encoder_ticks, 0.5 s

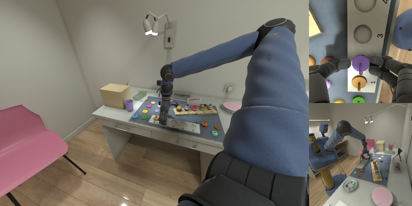R joints -26 120 19 127 -65 15 17, 553 -481 28, 0 0 -100, -57 82 0, 43, tips 0 -34 158, 15 32 160, -15 32 160. Torso joints 446. Base. Head -37 31. Camera 125 -61 535, 68 -52 -52, -60 -80 0
1755,3413,2259,3494,1304,2217,2244,43,0,-34,158,15,32,160,-15,32,160,446,0,0,2048,1625,2400

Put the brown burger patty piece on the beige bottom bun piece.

1800,3422,2255,3478,1280,2263,2173,48,0,-37,158,15,34,160,-15,34,160,446,0,0,2048,1626,2401
